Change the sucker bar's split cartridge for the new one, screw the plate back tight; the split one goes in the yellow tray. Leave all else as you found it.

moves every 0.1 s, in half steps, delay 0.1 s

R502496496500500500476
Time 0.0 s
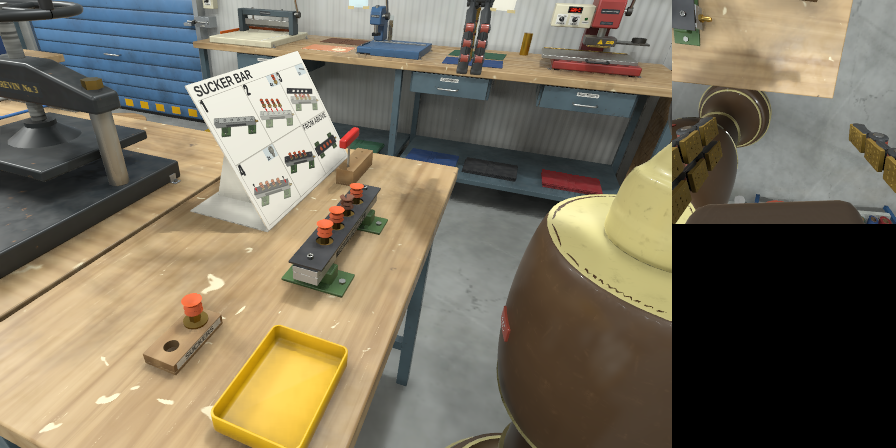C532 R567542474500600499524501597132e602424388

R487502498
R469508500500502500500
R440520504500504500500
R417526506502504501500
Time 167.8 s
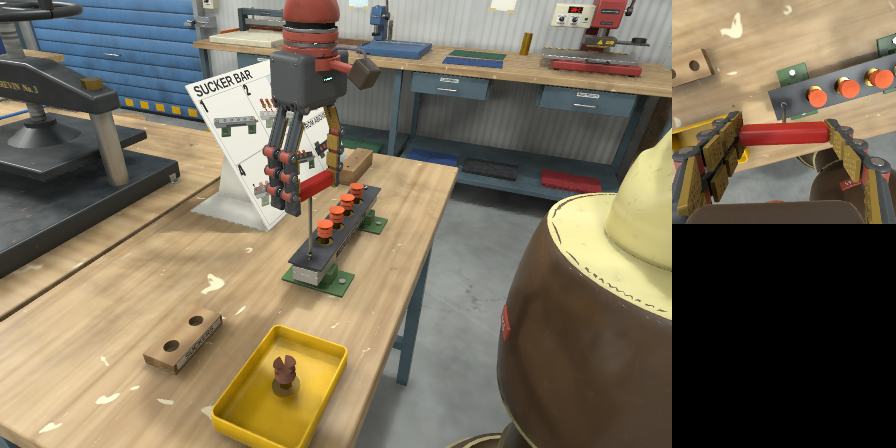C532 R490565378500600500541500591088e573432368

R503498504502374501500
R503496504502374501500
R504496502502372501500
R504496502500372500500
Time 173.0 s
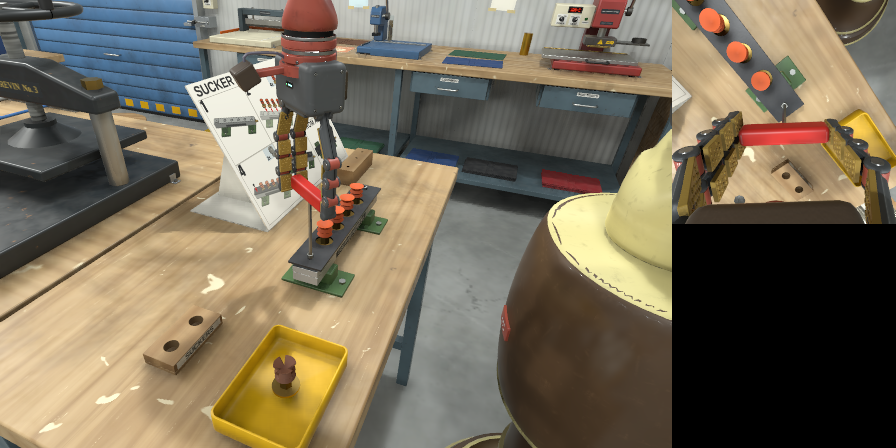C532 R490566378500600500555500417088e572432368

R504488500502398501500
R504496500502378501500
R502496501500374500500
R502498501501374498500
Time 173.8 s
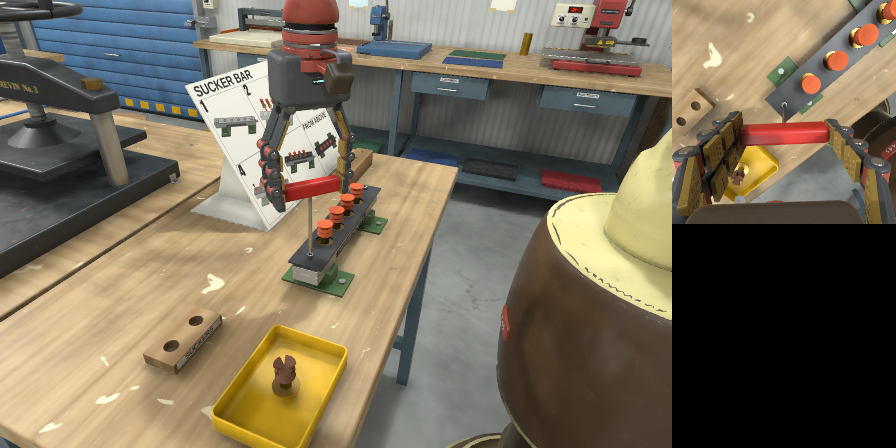C532 R490565378500600500577500564088e573432368

R504496502502374501500
R503496504500372500500
R503496504500372500500
R503496504502372501500
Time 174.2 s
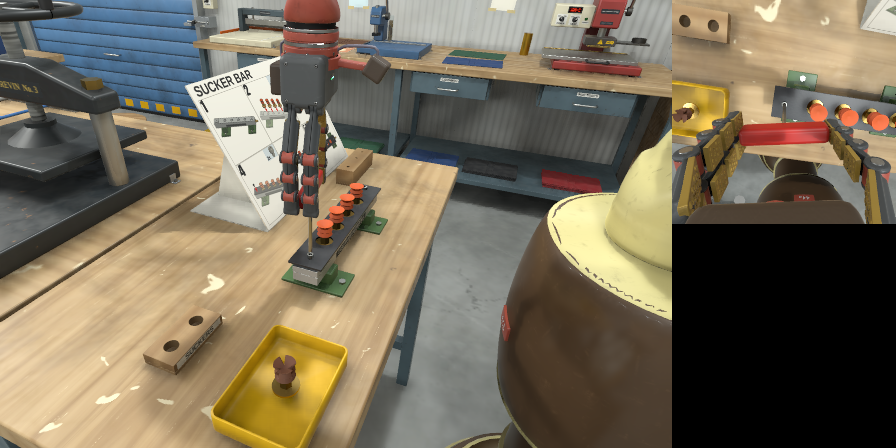C532 R490565378500600499498501600088e573432368

R504498502502372501500
R502496501503372499500
R501496503503374499500
R501498503500374500500
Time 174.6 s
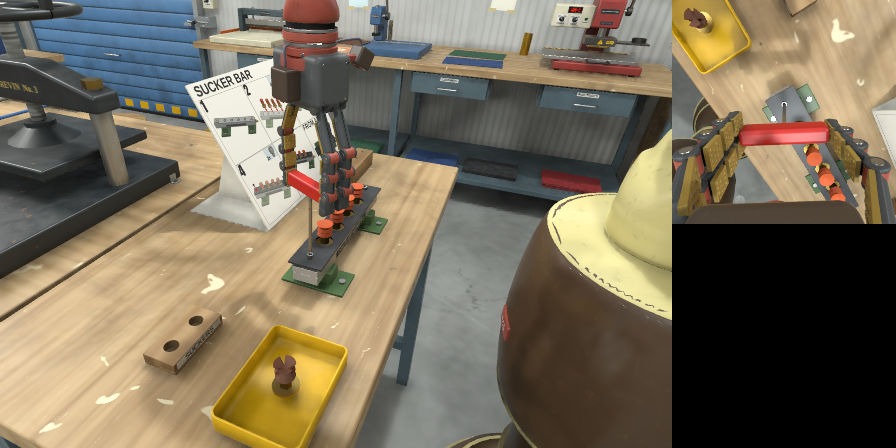C532 R490565379500600500421500561088e573432368

R504500502500372500500
R504498502500372500500
R502498501502372501500
R502498501500374500500
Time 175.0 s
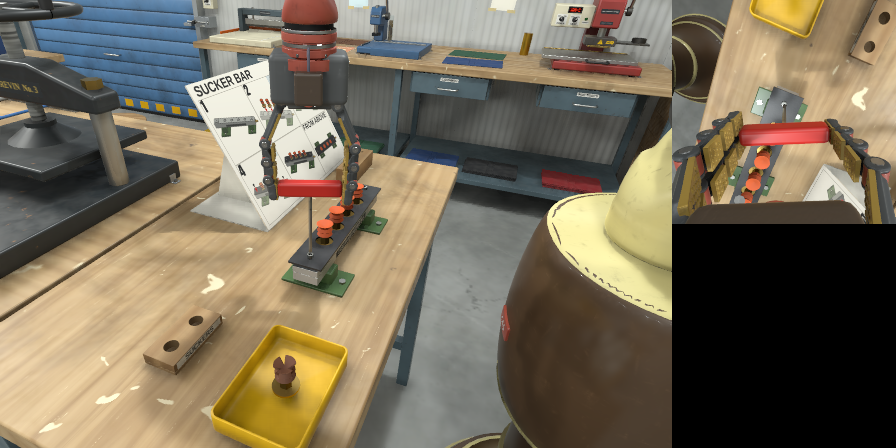C532 R490565379500600500403500476088e572432368

R502498501500382500500
R502498501500422500500
hold
R504496502500494500500
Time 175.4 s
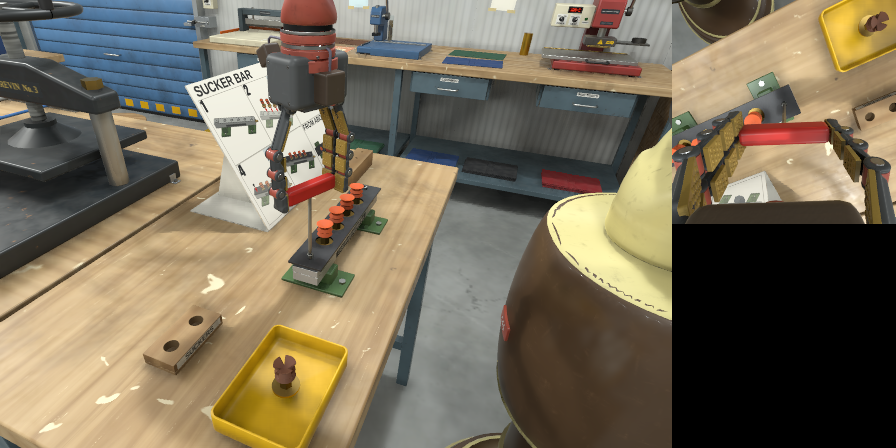C532 R490566379501600500431501427088e572432368

hold
hold
hold
R502498501500466500500
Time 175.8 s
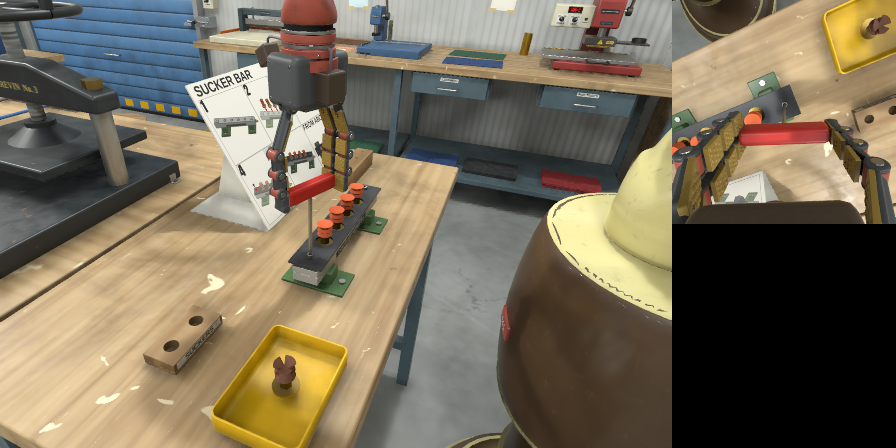C532 R490566379501600500432501427088e572432368

R503500499500438500500
R503500499500448500500
R504500502
R504504502
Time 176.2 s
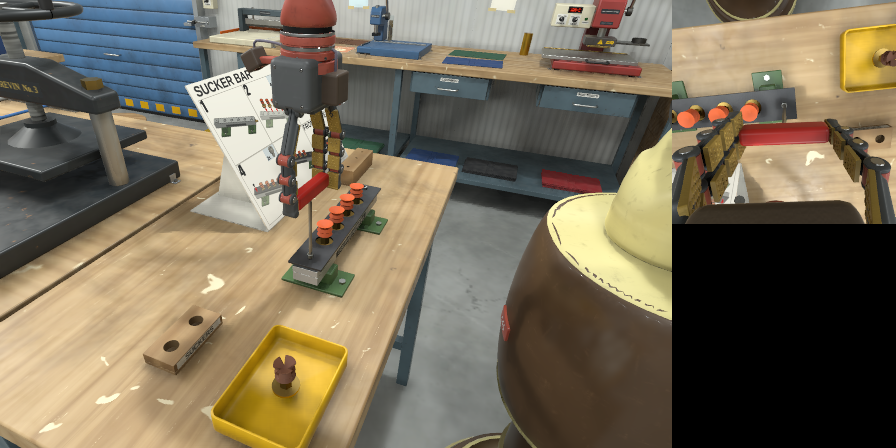C532 R490566378501600500457501410088e572432368

R504506502
R504504502500500500500
hold
hold
R504502502500548500500
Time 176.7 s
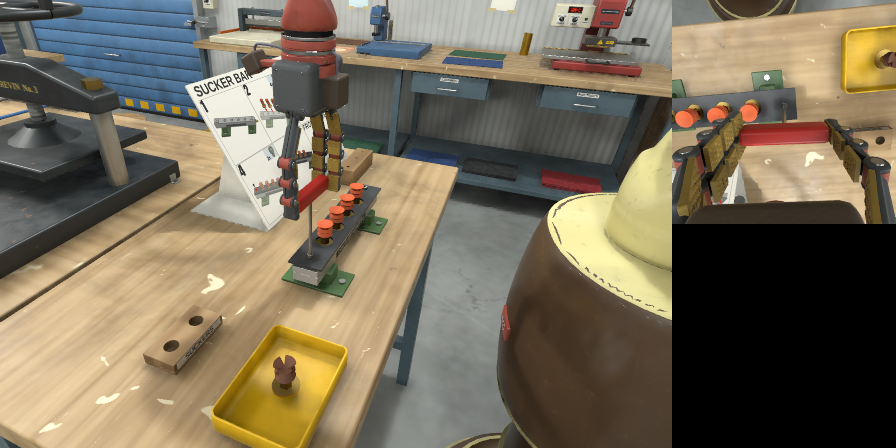C532 R490567378500600500456500410088e571433368

R504502502500598500500
R504502502500626500500
R504502502500628500500
R504502502498628499500
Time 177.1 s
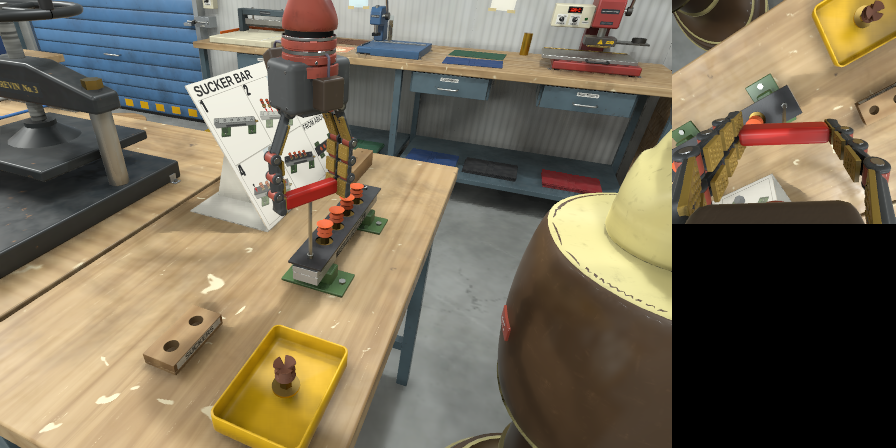C532 R490567378500600500411501454088e571433368

R504502502497628501500
R504502502497628501500
R504502502499630502500
R504502502500630500500
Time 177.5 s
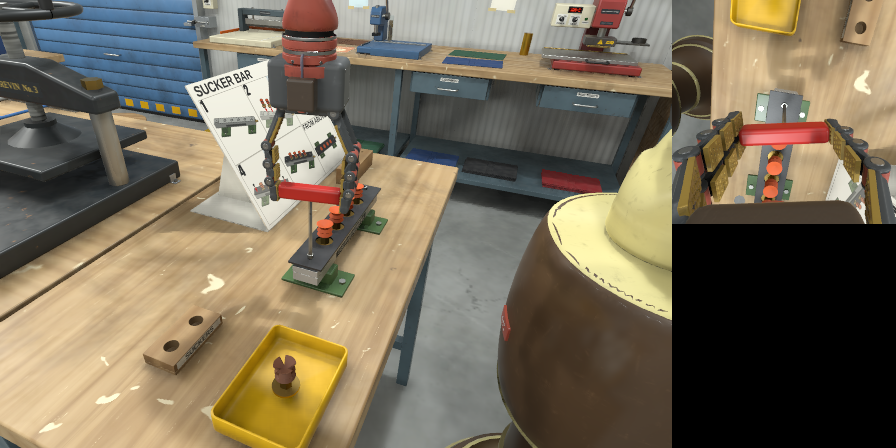C532 R490567379500600500409500540088e571433368

R502502501499628502500
R504502502497628501500
R504502502499628502500
R502502501499628502500
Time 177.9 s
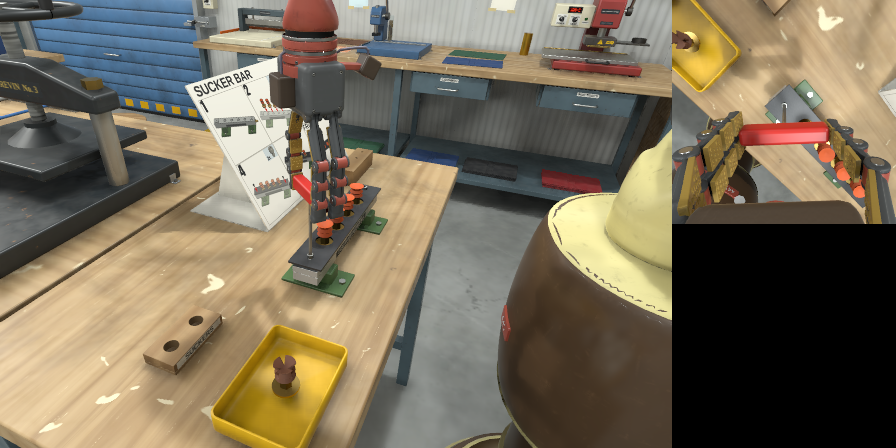C532 R490567378500600499475501597088e571432368

R502502501499628502500
R502502501499628502500
R504502502499628502500
R504502502499628502500
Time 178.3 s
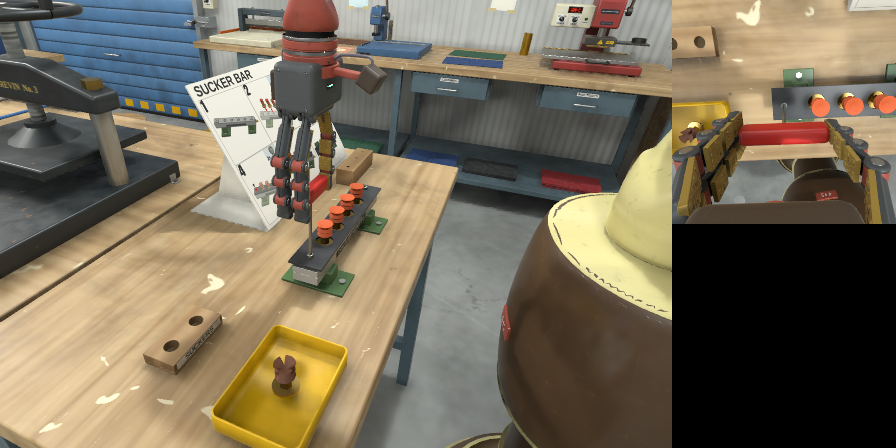C532 R490567378500600500559500581088e571432368

R504500502499630502500
R502502501500630500500
R502502501500628500500
R504502502500628500500
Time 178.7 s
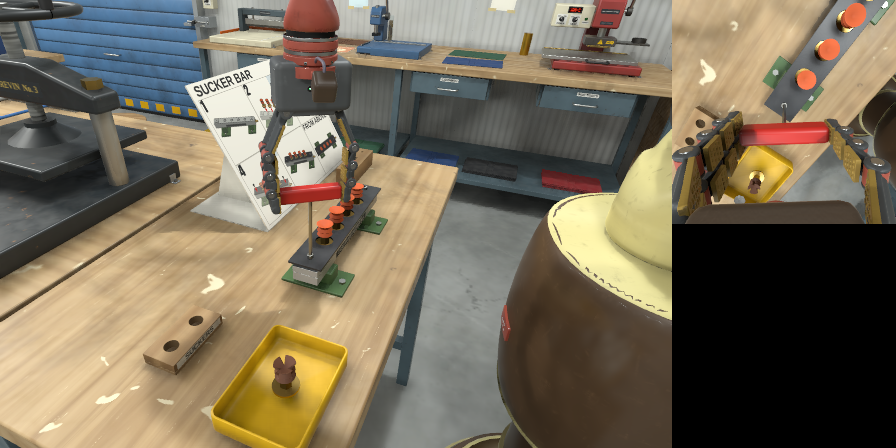C532 R490567378500600500600500504088e571433368

R504502502499628502500
R504502502499628502500
R504500502500618500500
R504492502
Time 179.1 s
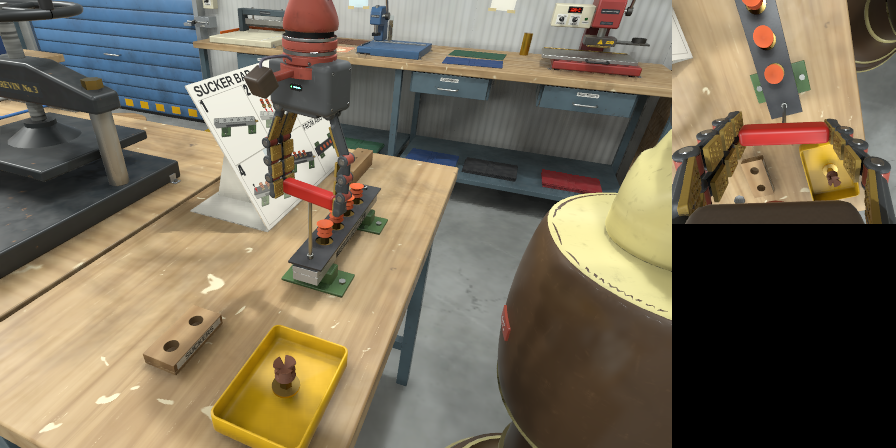C532 R490567378500600500567500425088e571433368

R504482502500502500500
R504482502500438500500
R504488502502398501500
R504496500503378499500
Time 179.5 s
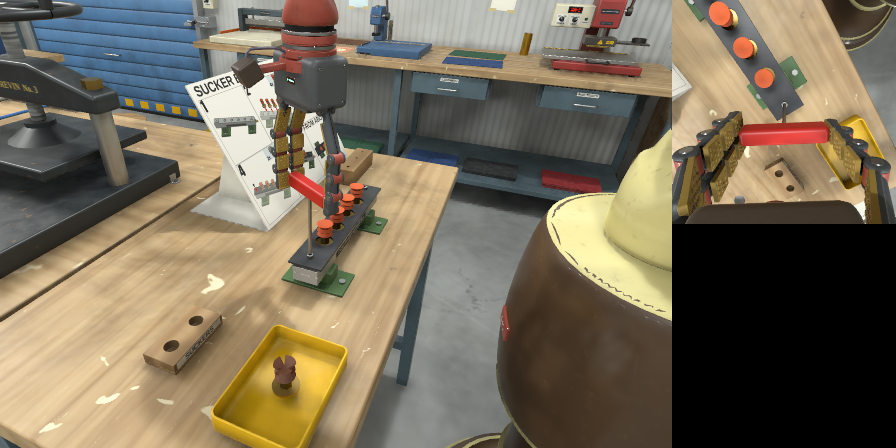C532 R490565378500600500573500432088e573432368

R502496501501374498500
R502498501500374500500
R503498504500372500500
R505498503500372500500
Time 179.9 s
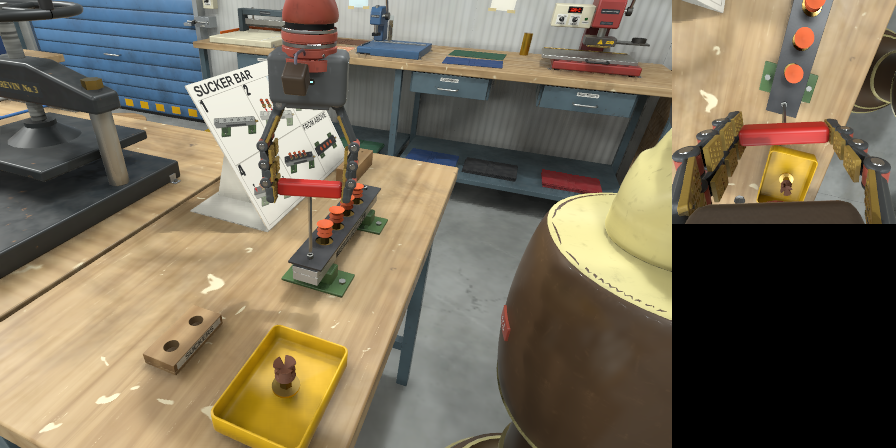C532 R490566378499600500599501513088e573432368

R504494502500372500500
R504496502502374501500
R504496502502374501500
R504498502503374499500
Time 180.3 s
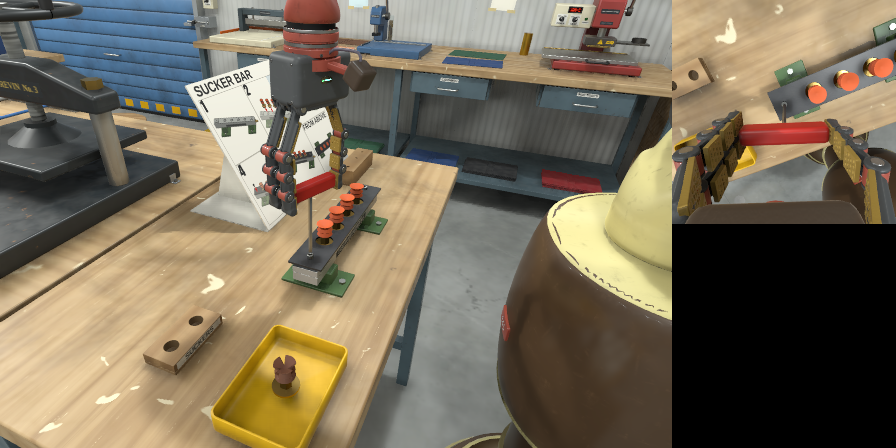C532 R491565378499600500552500586088e573432368

R501496503501372498500
R501496503500372500500
R503496504500372500500
R504498502502372501500
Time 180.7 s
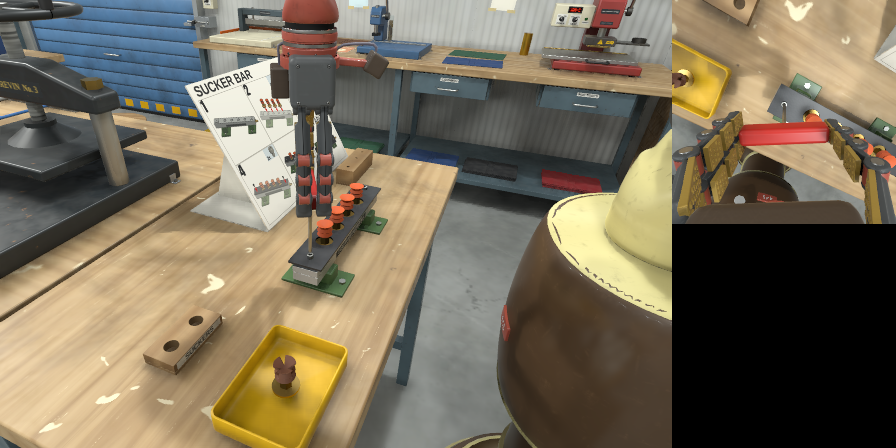C532 R490565378500600499465501594088e573432368

R504498502502372501500
R502498501500374500500
R502498501500374500500
R501498503500372500500
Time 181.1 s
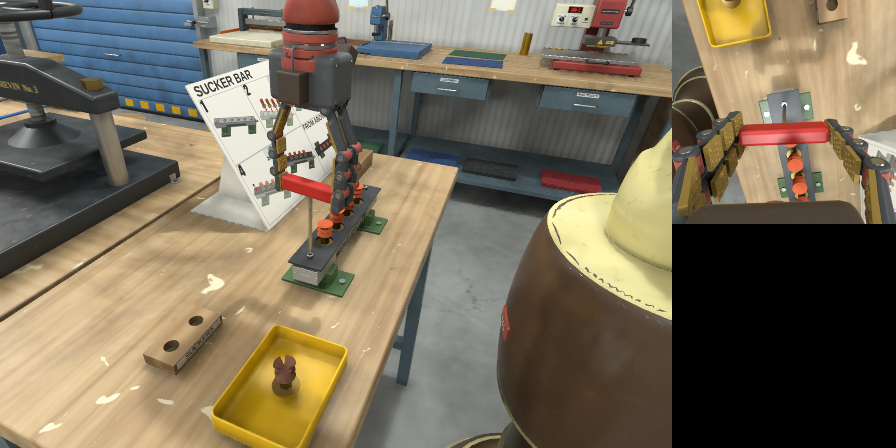C532 R490566378500600500405501532088e572432368

R504498502502372501500
R504498502502372501500
R503498499502382501500
R502498501500422500500
